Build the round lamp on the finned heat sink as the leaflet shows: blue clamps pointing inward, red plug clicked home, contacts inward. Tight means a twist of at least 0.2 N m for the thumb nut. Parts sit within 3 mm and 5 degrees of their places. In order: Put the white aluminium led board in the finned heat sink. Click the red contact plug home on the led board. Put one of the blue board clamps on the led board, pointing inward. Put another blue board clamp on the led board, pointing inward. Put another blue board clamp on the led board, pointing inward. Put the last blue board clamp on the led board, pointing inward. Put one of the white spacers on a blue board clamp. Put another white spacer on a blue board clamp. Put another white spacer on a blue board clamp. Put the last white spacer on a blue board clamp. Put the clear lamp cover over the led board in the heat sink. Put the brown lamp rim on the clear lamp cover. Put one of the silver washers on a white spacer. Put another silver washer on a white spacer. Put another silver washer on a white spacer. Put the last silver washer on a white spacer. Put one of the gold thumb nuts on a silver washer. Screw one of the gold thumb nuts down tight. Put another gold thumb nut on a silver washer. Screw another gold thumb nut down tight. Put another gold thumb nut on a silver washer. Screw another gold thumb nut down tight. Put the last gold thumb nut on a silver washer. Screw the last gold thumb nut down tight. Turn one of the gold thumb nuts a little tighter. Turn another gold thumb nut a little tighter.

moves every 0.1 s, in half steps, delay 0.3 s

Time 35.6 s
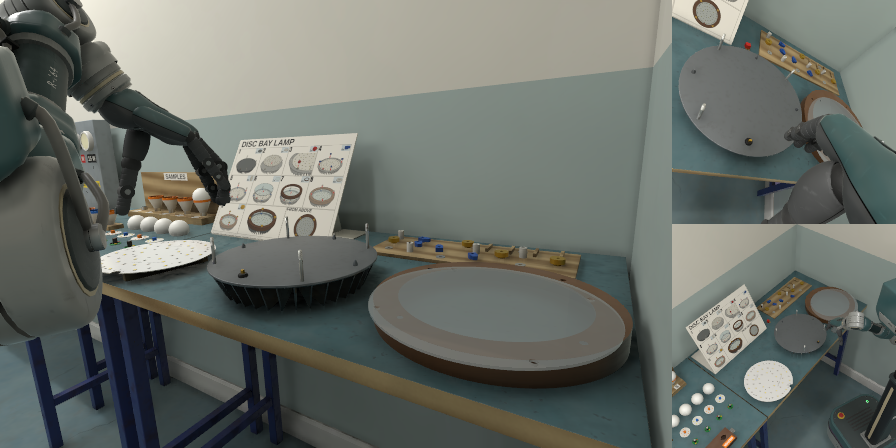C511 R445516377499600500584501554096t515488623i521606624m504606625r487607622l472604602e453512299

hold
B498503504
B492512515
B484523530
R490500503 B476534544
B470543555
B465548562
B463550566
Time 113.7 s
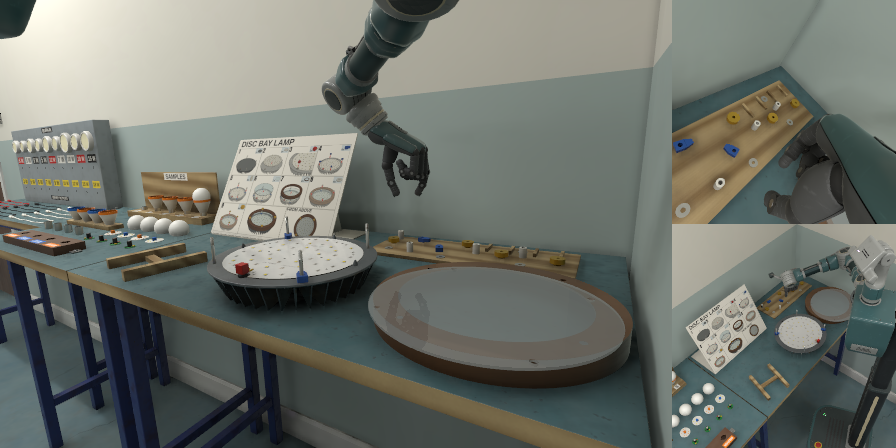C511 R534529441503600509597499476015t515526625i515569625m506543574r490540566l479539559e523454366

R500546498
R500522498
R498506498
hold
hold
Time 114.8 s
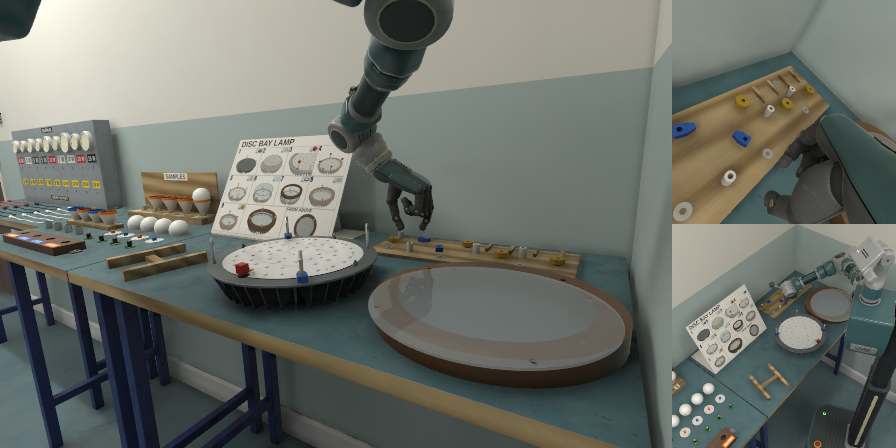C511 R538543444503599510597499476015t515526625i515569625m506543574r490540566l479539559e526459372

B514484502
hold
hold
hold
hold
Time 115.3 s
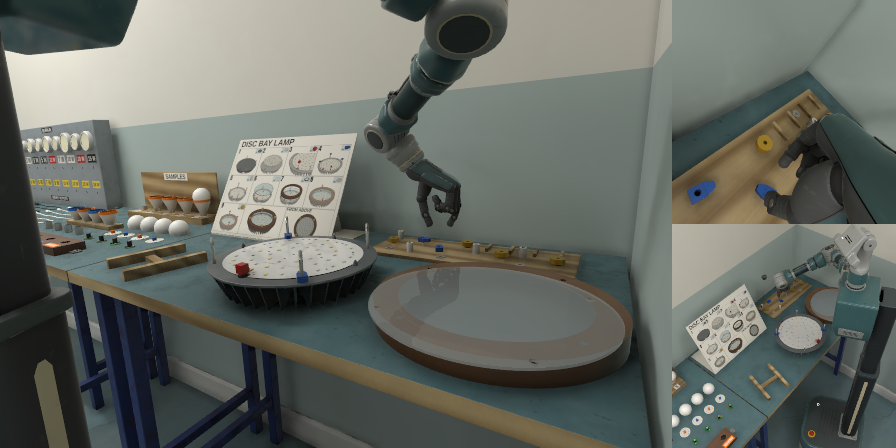C511 R552544454502600509597500477015t515526625i515569625m506543574r490540566l479539559e540459381

R504506502500500500500
hold
hold
R496496498
hold
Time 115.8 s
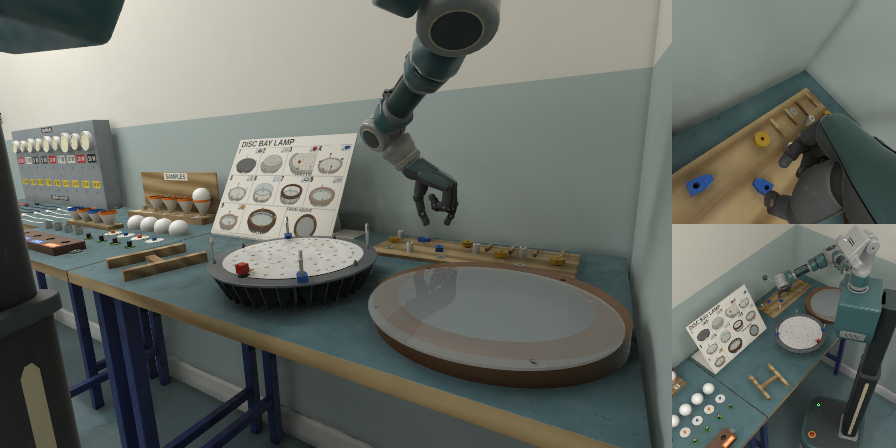C511 R551544453503600509597499477015t515526625i515569625m506543574r490540566l479539559e539459381

hold
R500516500
R500530500
R500524500
hold
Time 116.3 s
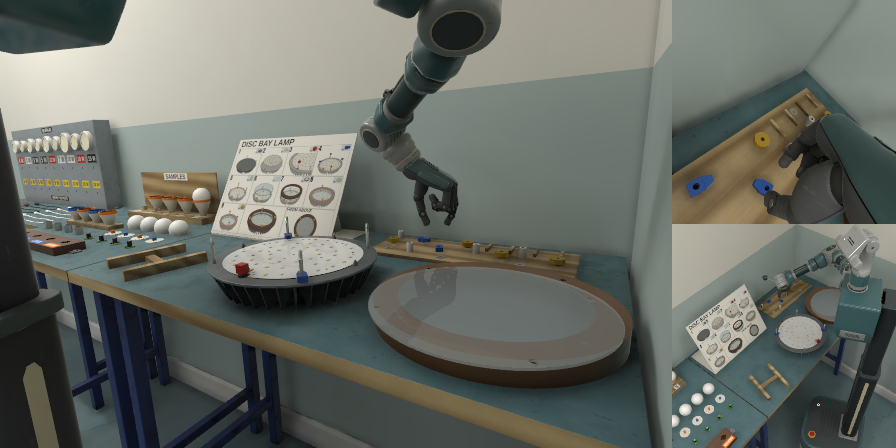C511 R551545453503600510597499477015t515526625i515569625m506543574r490540566l479539559e538460381

hold
hold
R499518488498508502500
R499538482498514504500
R499544486500512502500
R499536492500506500500
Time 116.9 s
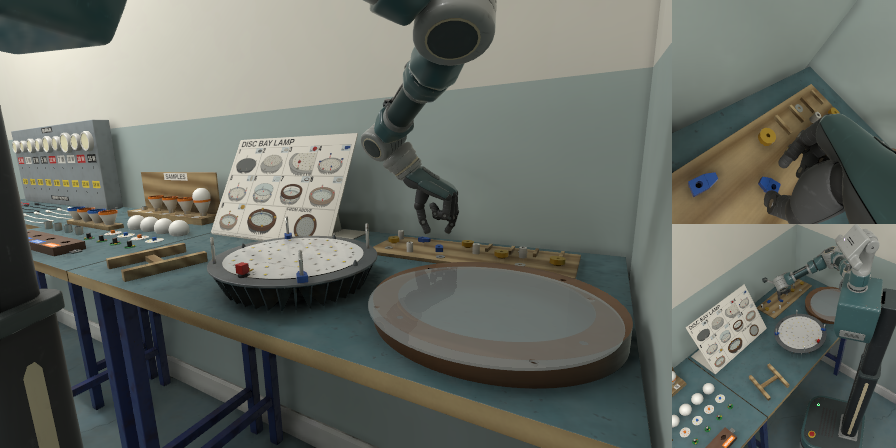C511 R552549453503600509597499477015t515526625i515569625m506543574r490540566l479539559e537462382

R498520496
hold
hold
Rt500503500i500498500
R496500498t500505500i500496500
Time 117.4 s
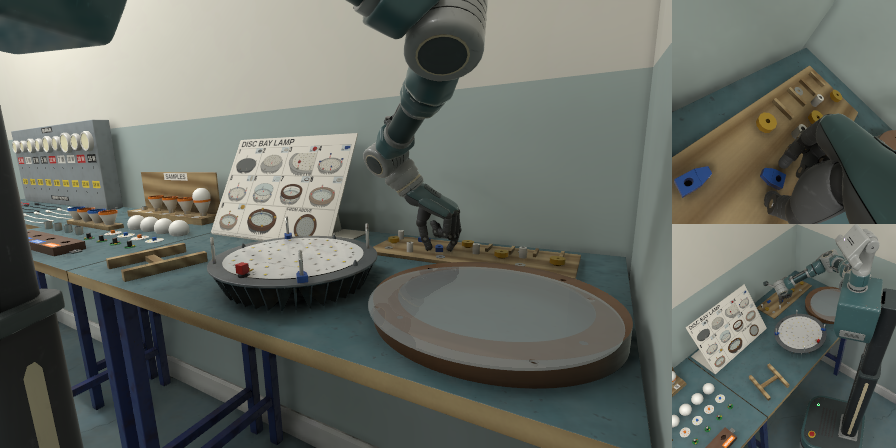C511 R552557451502600508595501470015t515526625i515569625m506543574r490540566l479539559e535466383

hold
R498500498t500506500i500495500
Rt500506500i500495500
Ri500495500
R498500498t500507499i501495500
Rt500507499i501495500
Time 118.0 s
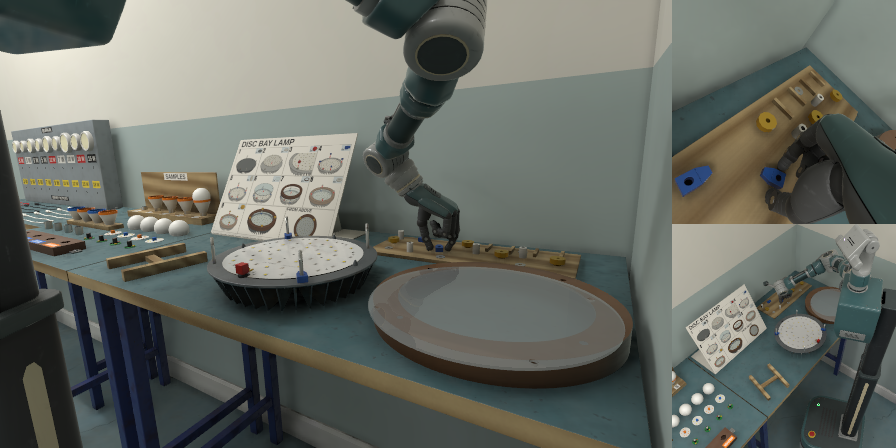C511 R552557451502600508595501470009t515530625i515564625m506543574r490540566l479539559e535466383

Rt500504499i500498499
R498496498t501507498i501494498m500500499r500500499l500501499
R496478500t501511496i501490496m500500497r500500497l501501498
R496454500t501513496i502488496l501501497
R496426498m500500497r500500497
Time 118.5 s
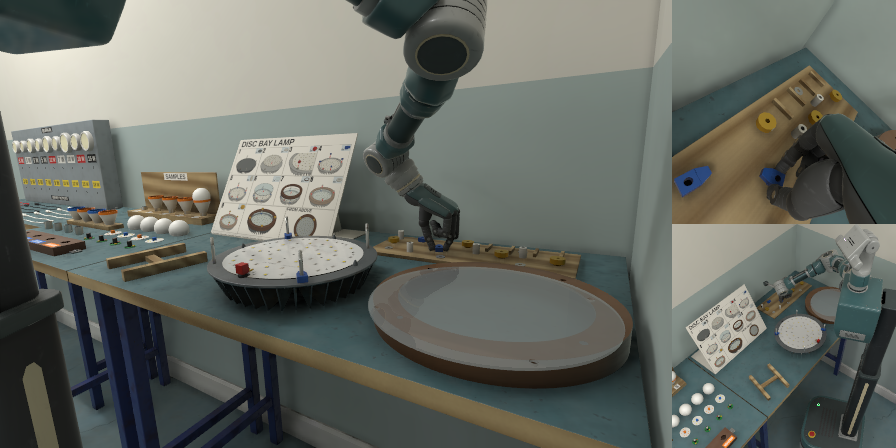C511 R552557450502600508595501470004t515533625i516561625m506543574r490540566l479539559e535466383

R494408496500496500500m500500497r500500497l500500498e523452479
R486410493500482500500m500500497r500500497l500500498
R473426490500466502500m500500497r500500497l500500498
R457456483500442502500
R445480479500422500500m500500497r500501497l500501498
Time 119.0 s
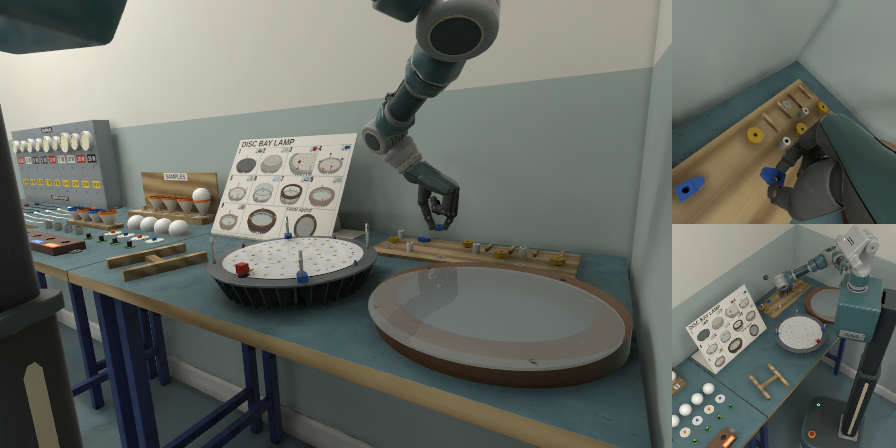C511 R551540450502600509596500472003t515534624i516560625m506544570r490540562l479540556e540456378

R438494474502414500500
R433496476502412502500
R433498476500410502500m500500497r499501498l500501498
R433498478502408500500
R433498478502410500500
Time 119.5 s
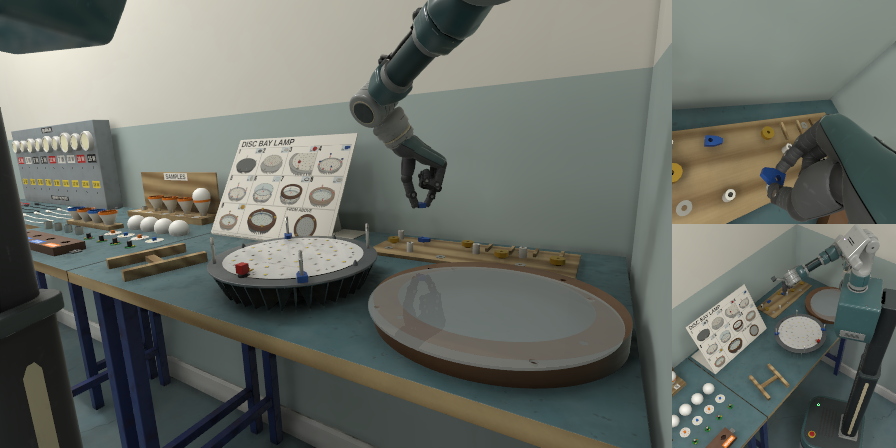C511 R538532445495600508594502534003t515534624i516560625m506544566r491541558l479541553e544445362

R433500476500412502500m500501499r500502499
R439498478502416502500
R443498478502420502500
R449498481500430502500
R455498485500442502500
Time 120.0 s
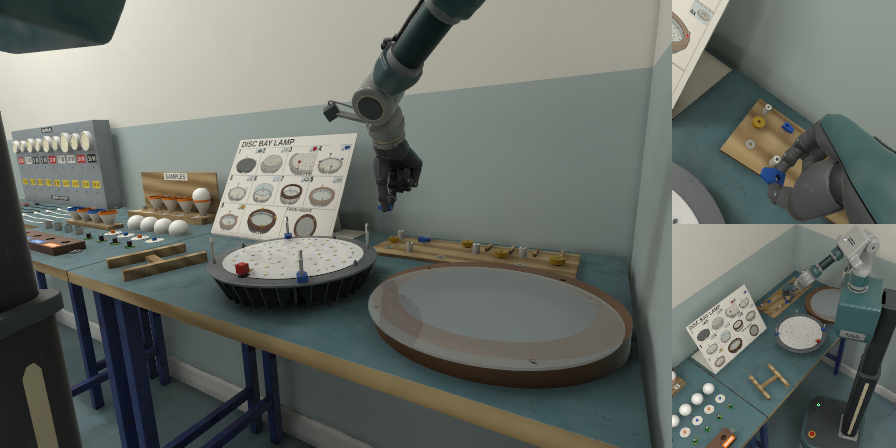C511 R520532439490599502538502593003t515534624i516560625m506544563r490542556l478542551e545437352

R461498488502448502500
R463500488502450502500
R461500488500450500500
R457498485500448500500
R457498485500448500500
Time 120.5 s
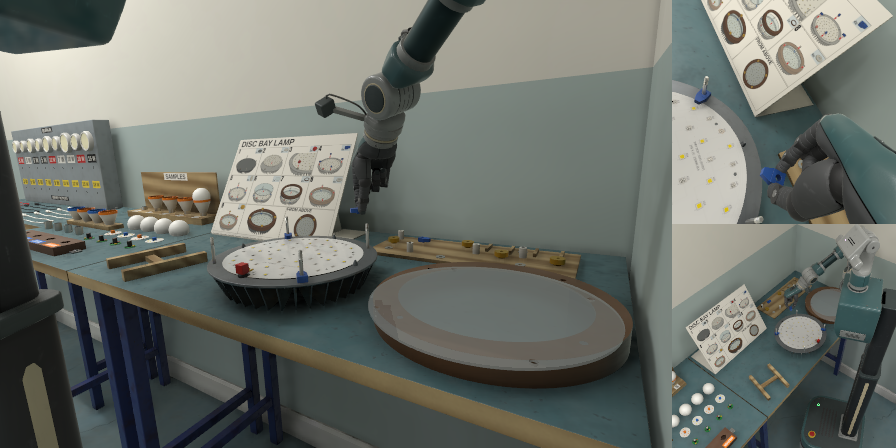C511 R508531434488599496480501598003t515534624i516560625m507545563r490543556l478542551e545436351

R451498483502438500500
R439498480502424502500
R429496478502412502500e501526546
R427496475500408500500e499534554
R429496476500410500500e494542560
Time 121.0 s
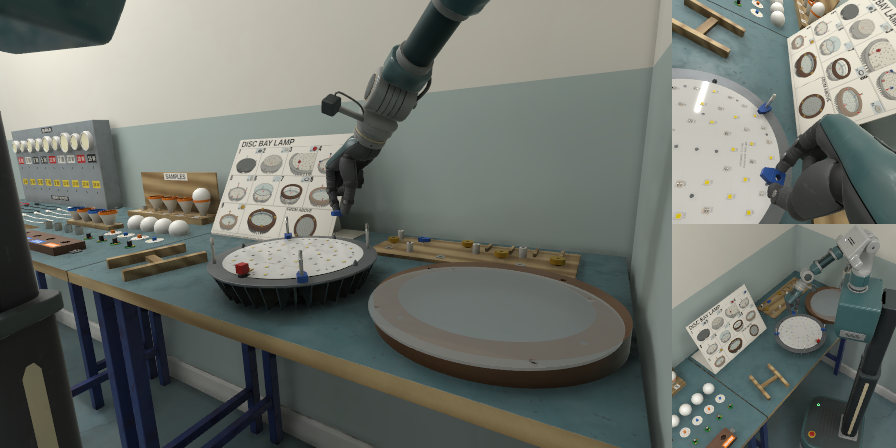C511 R498531430491599491434501575003t515534624i516560625m507545563r490543556l478542551e545440355

R430498472500410502500e490546563
R432496474502410502500e485542573
R432498474500410500500e481542581
R432498474500410500500e472542588
R432496474500410500500e466540590
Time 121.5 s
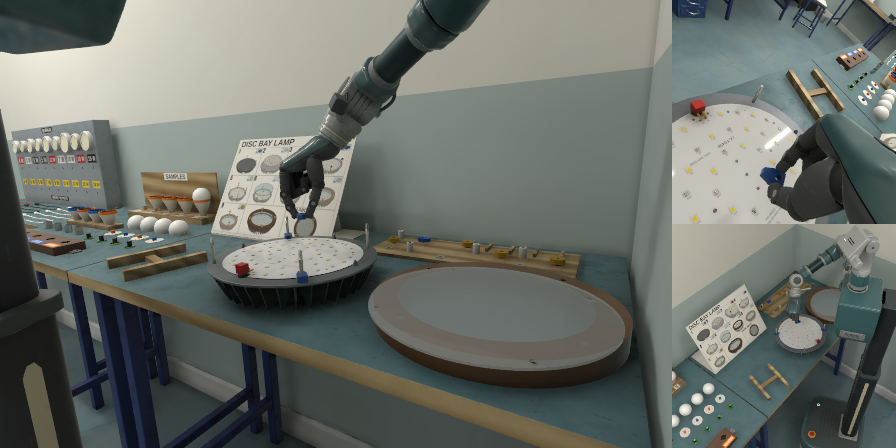C511 R479530423498599488400498501003t515534624i516560625m507545563r490543556l478542551e543450372

R432496472500410500500e458538594
R432498472502410500500t502512496
R432498474502412500500
R432496474500412500500
R436496474500416500500
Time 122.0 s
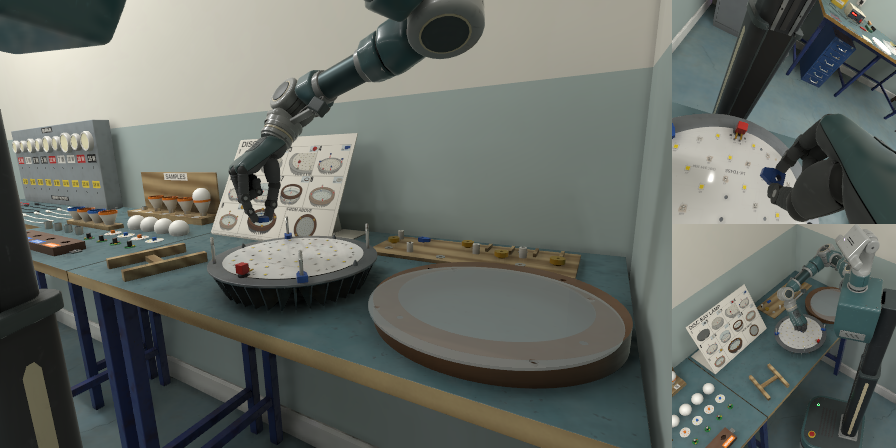C511 R462529416506599491433498426003t515534624i516560625m507545563r490543556l478542551e532461397

R441498476500424500500e421518581
R457506481500442498500
R475516488502466498500
R488518493500486500500
hold
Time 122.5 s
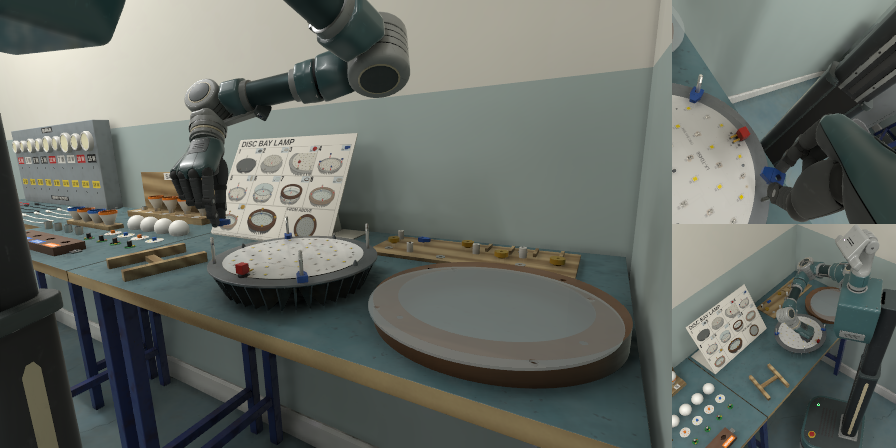C511 R446529410509600499504498400003t516534624i516560625m507545563r490543556l478542551e512468419

R498502498500500500500
hold
hold
hold
R497504510500496500500
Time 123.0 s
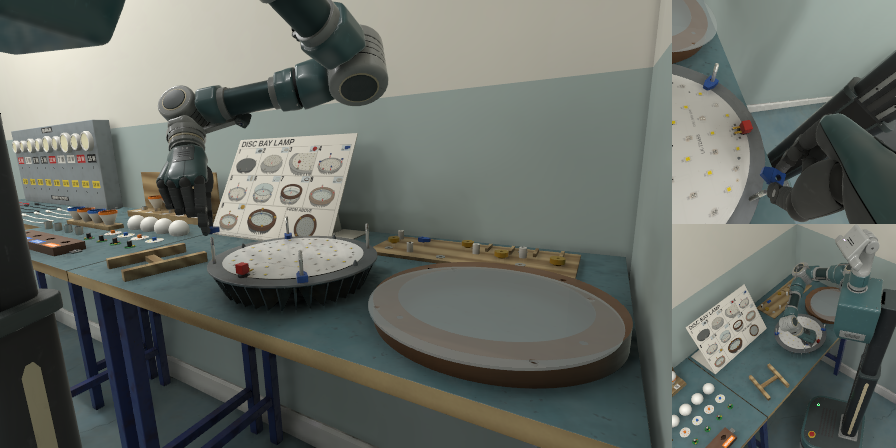C511 R444532410509600500514499401003t516534624i516560625m507545563r490543556l478542551e510470420

R499510522500494500500
R497514518
R498516506500498500500
hold
R498504498
R498500500
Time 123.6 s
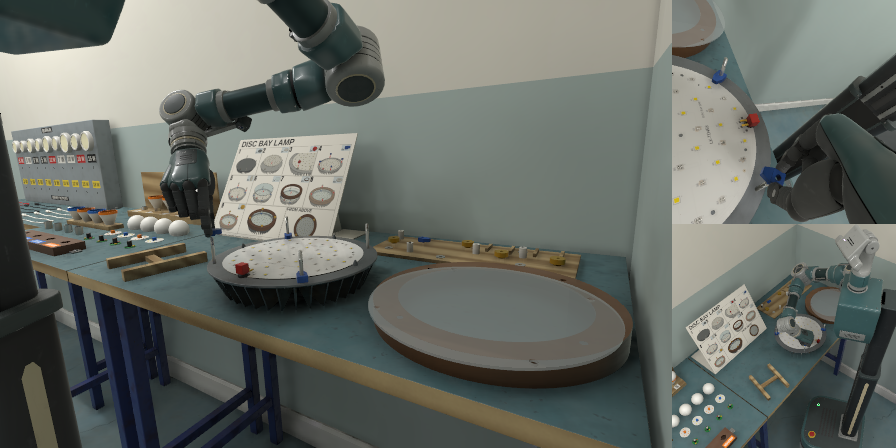C511 R444534413509600500517498401003t516534624i516560625m507545563r490543556l478542551e508471421

hold
R498502500t501510497
R498522498502498498500t501508498i501491497
R498544498502494498500t501507498
R498550500i501492498
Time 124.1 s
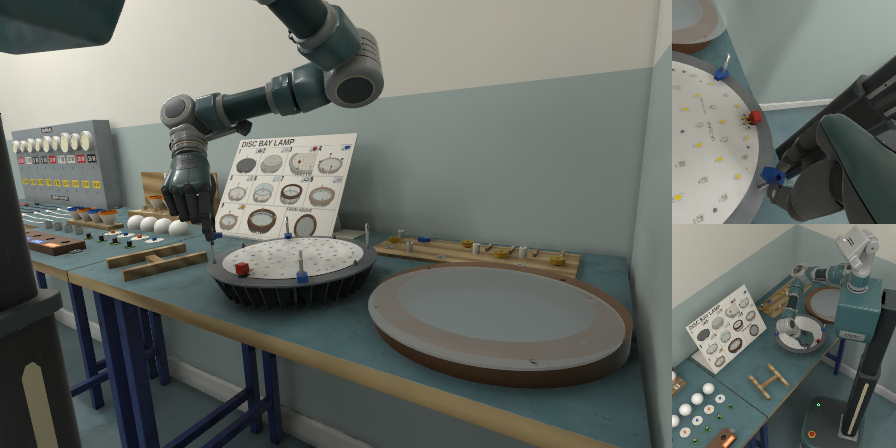C511 R444535413509600500517498402003t516534624i516560625m507545563r490543556l478542551e508471421

R500544500500496500500t500507498i501493498m500500501r500500501l500500501
R500526500502496500500t500506498m500500502
Rt500505499i501493498r500499502l501499502
Rm500500502
hold
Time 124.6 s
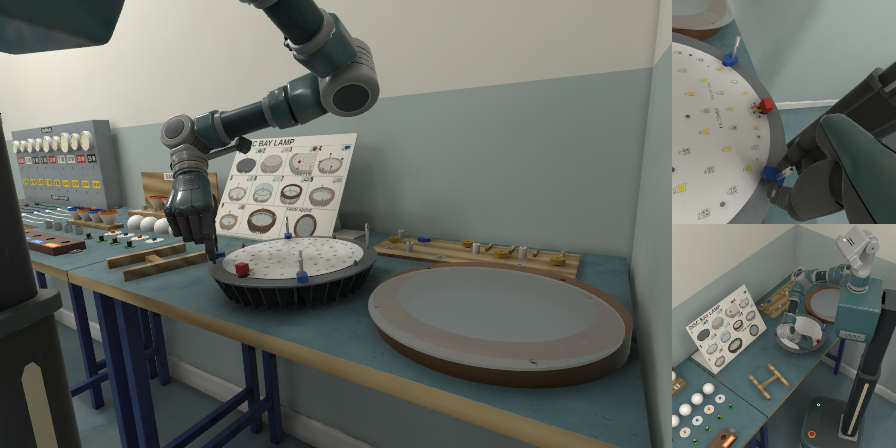C511 R444546413510600501522499402004t515534624i515561625m507545564r490543557l478542552e505475420

Rt501504499i501495499
Rt500501500i500498500
Rt500499500i500501500m500500499
Rt500498500
Rt500498500i500502500
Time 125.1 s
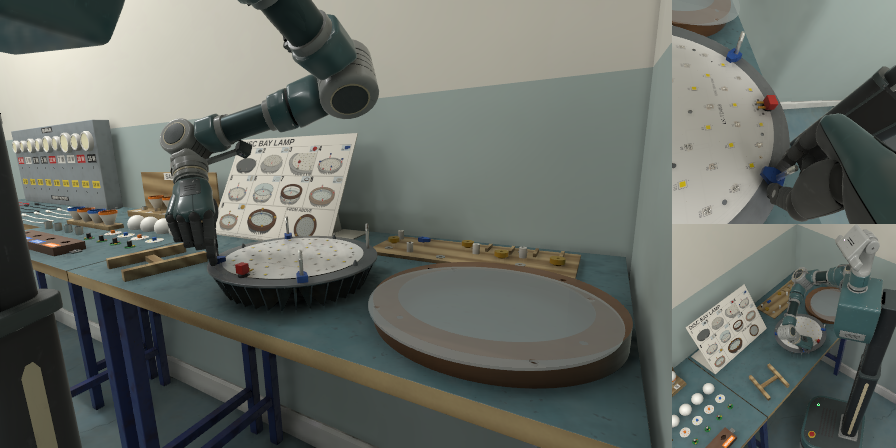C511 R444546413509600502522500402004t516534625i516561626m507545565r490542558l479541553e505475420

Rt500497500i500502500
R498498498t500494500i500506500m500500502r500500501l500500501
R498488498t500494500i500507500m500501504r500500503l500500503
R496476498i500504500m500500504r500500504
R494474498m500501504l500500503
R490478497i500499500m500499505
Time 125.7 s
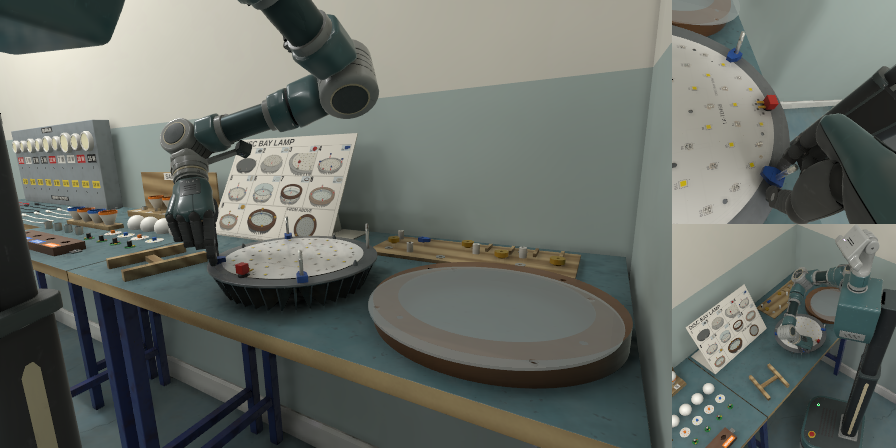C511 R444545413509600502522500402012t515529625i516566626m507544565r490542559l479541553e506475420

R492488498m500499504r500500502l500500502
Rm499499504
Rr500500502
Rr500499501l500499501
Rr500499501
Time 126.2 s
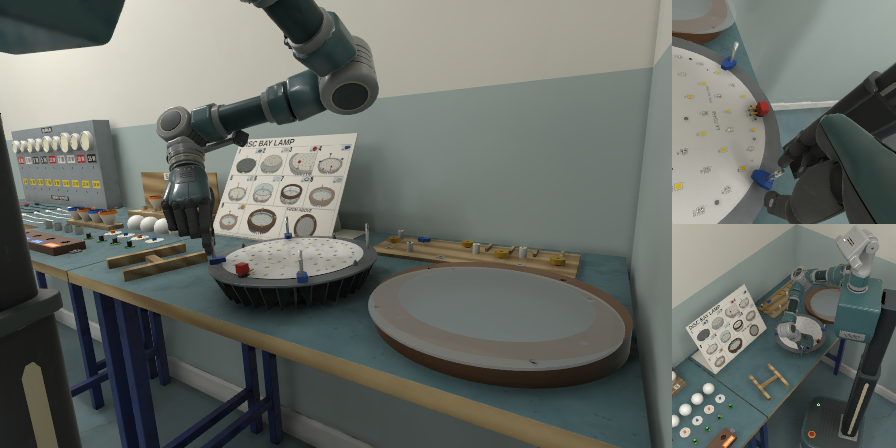C511 R443540413509600502522500402016t515526625i516569626m507544573r490542563l478540558e506473421

Rr500499501
R498486498r500499501l501500501
R498464498r500499501l501500501
R506452504500510500500i499499500
R519454513500528500500
R541470525498550500500
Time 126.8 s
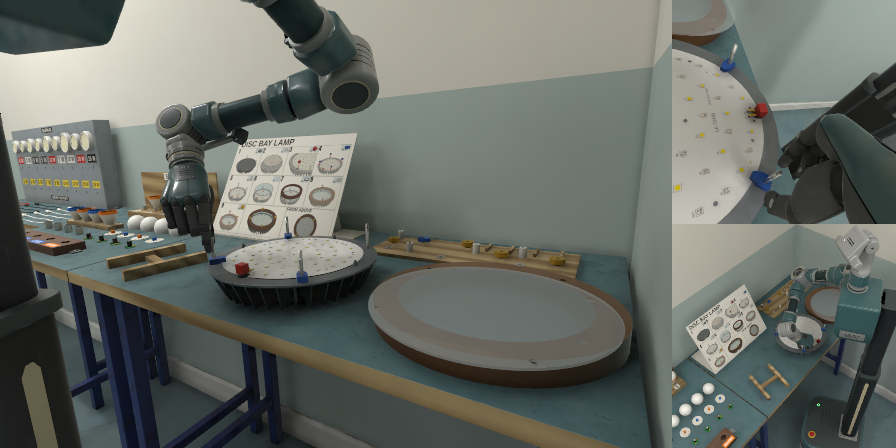C511 R443537413509600502522500402016t515526625i516569626m506544574r490540565l479540559e506472422

R562492536498572500500
R573506545500586500500
R577510547500588500500e575468421
R575512545500588500500
R575512547500590500500
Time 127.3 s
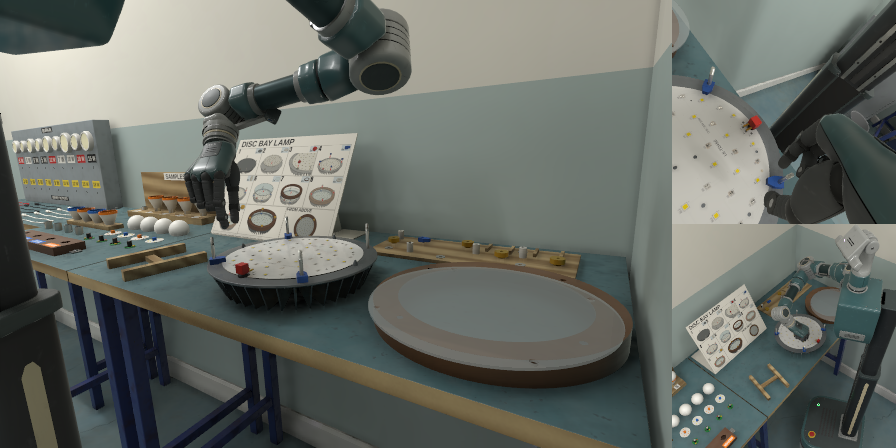C511 R456531421509599496470499405015t515526625i515568626m506544574r490540566l479539560e523465409

R575512545500590500500
R577510545500588500500
R577510545500588498500
R577510547500590498500e526474442
R575510545502590500500
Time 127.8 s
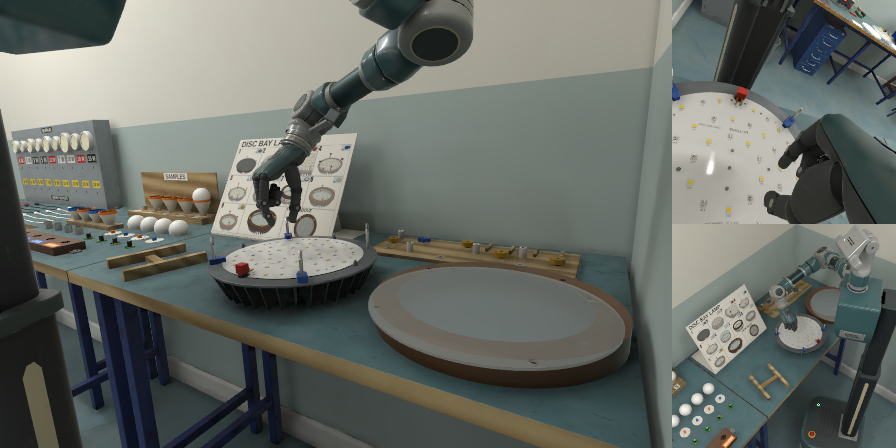C511 R477535433503599489409498458015t515526625i515568626m506544574r490540566l479539560e537459389

R577510545502588500500
R577512543500588498500
R575510545500590498500
R575510545500590500500
R575510543500588500500
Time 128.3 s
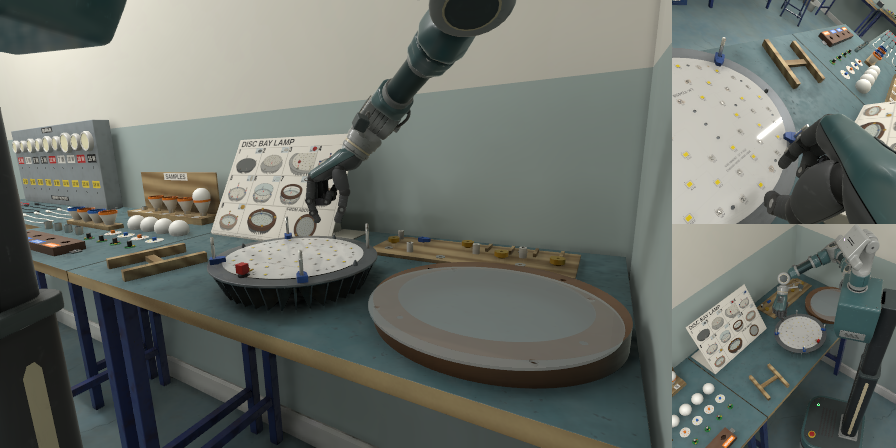C511 R498538446495599489408500540015t515526625i515568626m506544574r490540566l479539560e542454375

R570510540500582498500e505484490
R558508534502572498500e504484500
R550506531502564498500
R546508529500560498500
R544506529500558500500e496514504
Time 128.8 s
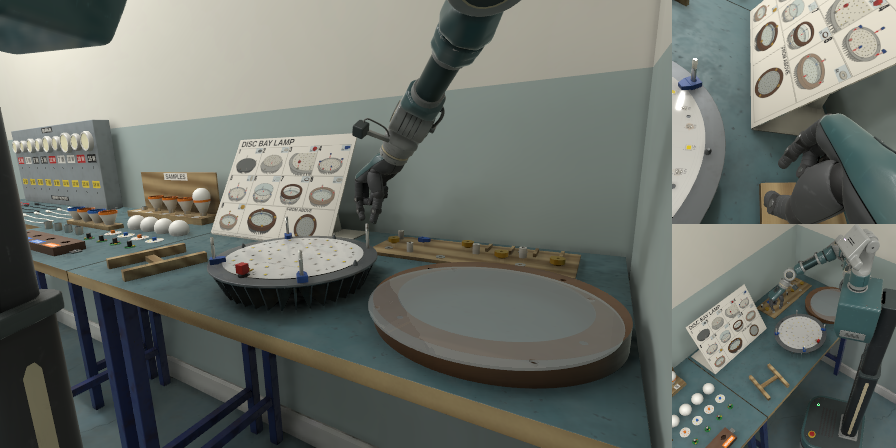C511 R518541458489599495463501593015t515526625i515568626m506544574r490540566l479539560e543450370

R544506529500558500500e492530498
R550508527498566500500e488544497
R562508534498576498500
R566510538500582498500
R562508538500578498500
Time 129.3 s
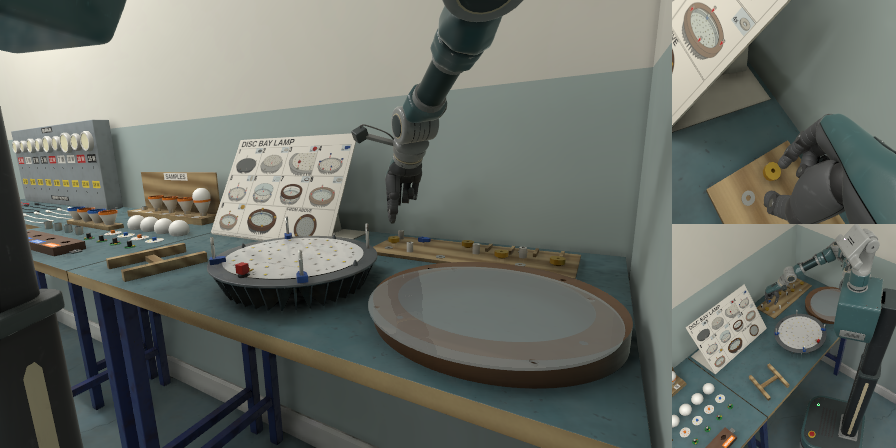C511 R532543466488599500519502598015t515526625i515568626m506544574r490540566l479539560e542454370

R548514529500562498500
R529520518500538498500
R510520507500520500500
R500510500
hold
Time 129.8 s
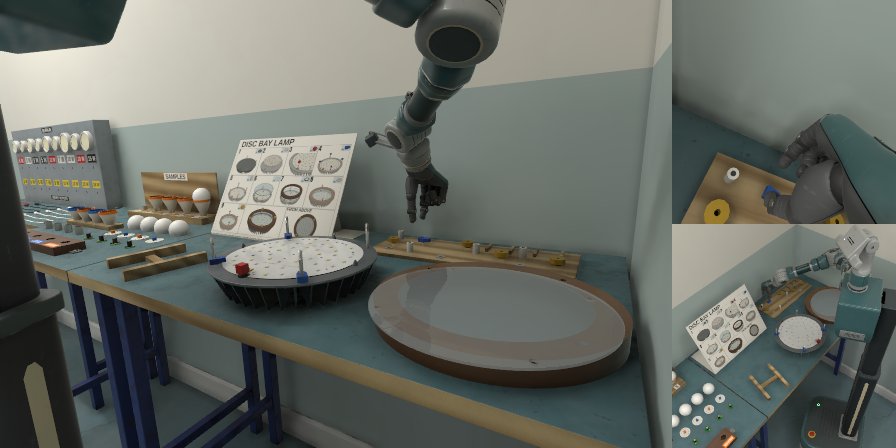C511 R547547476491599506570502571015t515526625i515568626m506544574r490540566l479539560e537465378

hold
hold
hold
R501502484498498498500
R506506472498496498500
R506504476
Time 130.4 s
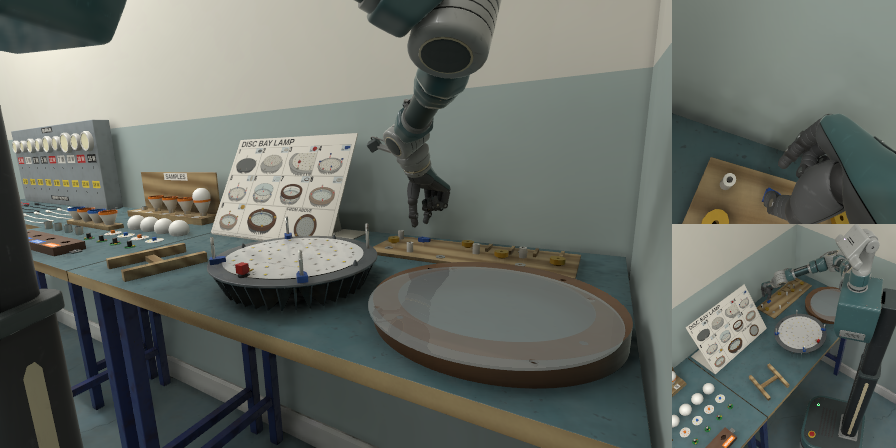C511 R547548476491599507573502569015t515526625i515568626m506544574r490540566l479539560e536466379

R499500490500498500500
hold
hold
R496516500500508500500
R496534500500514502500
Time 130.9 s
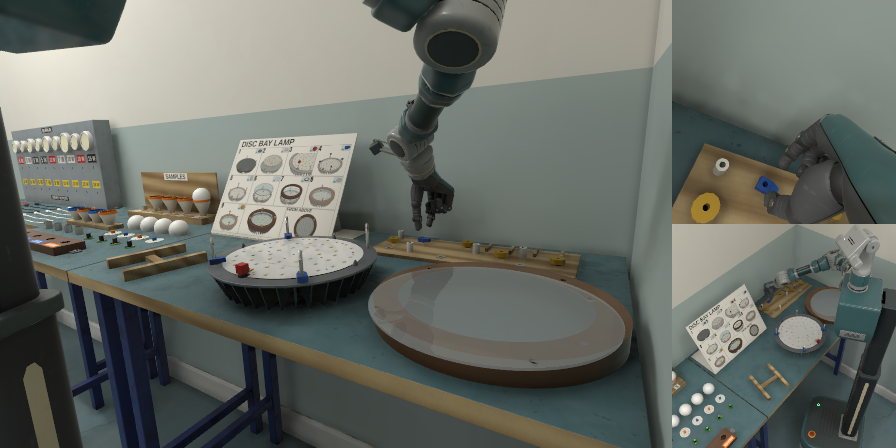C511 R548550472492600505571502570015t515526625i515568626m506544574r490540566l479539560e537465376

R494540500500512502500
R498532500
R498518498
R498506498
Ri500501500
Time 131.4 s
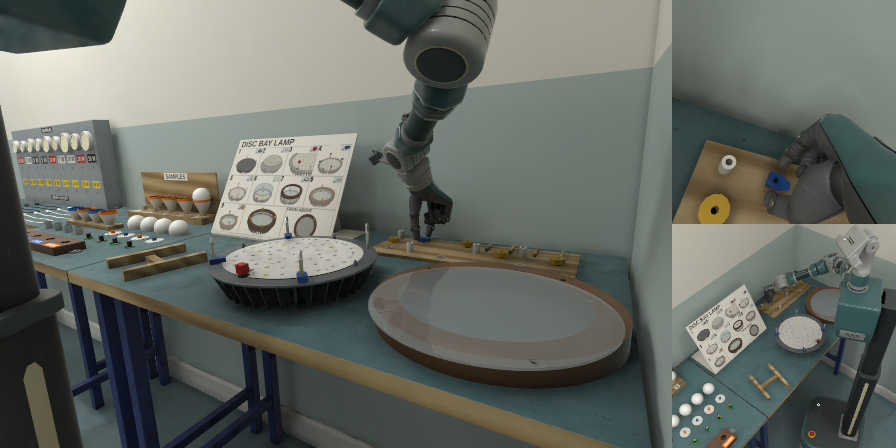C511 R548557472491599506576503565015t515526625i515568626m506544574r490540566l479539560e534470378

hold
Rt500504500i500497500
R496502498t500506500i500496500
R496500498t500507499i500495500
R494500496t499506500i500494500
R494500496t500505500i501494500
